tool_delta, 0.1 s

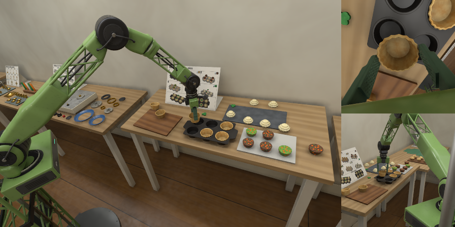R 19 719 950, -1 100 0, 11 0 -99, 74. Base. Camera 822, -11 58 81, 98 18 0

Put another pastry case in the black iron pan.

R550519496500501500490 B500500500
